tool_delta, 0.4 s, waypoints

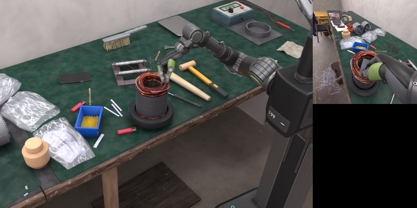R 69 891 1255, 5 83 -55, -95 20 22, 0, tips 22 46 112, 25 61 112, 6 53 110, -12 46 64, -26 44 58. Camera 1877, 2 63 78, 100 -3 0

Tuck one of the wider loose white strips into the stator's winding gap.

R494498508502499501500t502509497i499496499m500499502r500500501l500500499
